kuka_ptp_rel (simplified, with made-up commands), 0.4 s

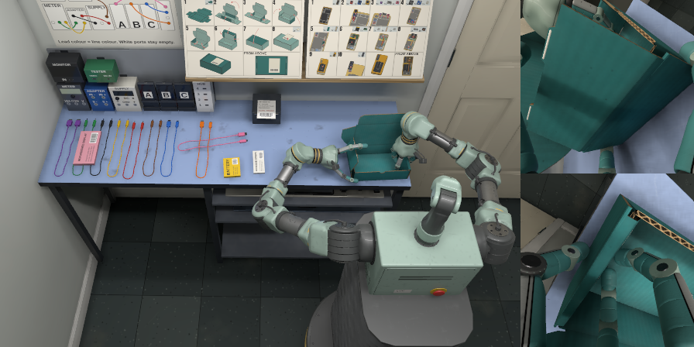R joints 71 19 -67 86 118 -132 16, 539 -82 824, 0 0 -100, -5 100 0, 26, tips 0 -30 147, 13 10 148, -14 10 147. L joints 43 41 -46 85 -73 69 144, 531 94 859, 8 -97 -24, -86 6 -51, 142, tips 0 83 145, 74 -43 143, -71 -42 144. Torso joints 283. Base. Camera -622 443 2421, 57 1 -82, 1 -100 -1

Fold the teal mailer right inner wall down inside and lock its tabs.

R: PTP_REL {A1 -0.18, A2 0.07, A3 0.02, A4 0.03, A5 -0.23, A6 0.14, A7 -0.16}
R: GRIP(6.6)
R: SET_index({index_x -4.8, index_y -2.3, index_z -0.3})
R: SET_middle({middle_x 4.8, middle_y -2.5, middle_z 0.6})
L: PTP_REL {A1 0.03, A2 -0.03, A3 -0.02, A4 -0.06, A5 -0.01, A6 0.02, A7 -0.01}
L: GRIP(136.5)
